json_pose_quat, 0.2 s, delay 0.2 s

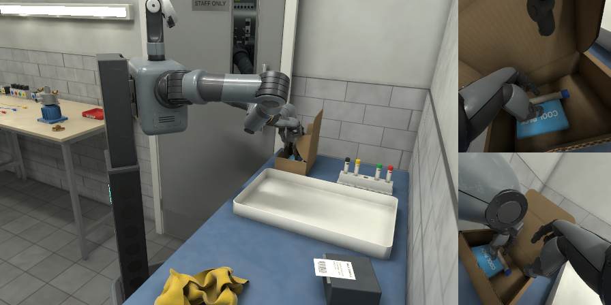R 583 -138 151, 39 -2 -92, 87 -32 37, 33, tips 17 13 124, 27 80 125, 6 43 75, -13 40 67. L 665 -90 33, -15 -9 -98, -78 62 7, 13, tips 17 -26 123, 25 -67 125, 6 -44 75, -13 -40 66. Base. Camera -192 -1267 639, 36 85 -38, 92 -38 2
{"right": {"position": [0.583, -0.138, 0.151], "rotation": [0.123, 0.797, 0.571, 0.155], "gripper": 0.033, "thumb": [0.017, 0.013, 0.124], "index": [0.027, 0.080, 0.125], "middle": [0.006, 0.043, 0.075], "ring": [-0.013, 0.040, 0.067]}, "left": {"position": [0.665, -0.090, 0.033], "rotation": [0.090, 0.434, -0.897, 0.007], "gripper": 0.013, "thumb": [0.017, -0.026, 0.123], "index": [0.025, -0.067, 0.125], "middle": [0.006, -0.044, 0.075], "ring": [-0.013, -0.040, 0.066]}, "base": [0.000, 0.000, 0.000]}

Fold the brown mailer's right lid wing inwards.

{"right": {"position": [0.589, -0.141, 0.176], "rotation": [0.121, 0.816, 0.547, 0.144], "gripper": 0.027, "thumb": [0.017, 0.017, 0.124], "index": [0.026, 0.075, 0.125], "ring": [-0.013, 0.041, 0.067]}, "left": {"position": [0.665, -0.090, 0.025], "rotation": [0.091, 0.434, -0.896, 0.009], "thumb": [0.017, -0.027, 0.124], "ring": [-0.013, -0.040, 0.067]}}
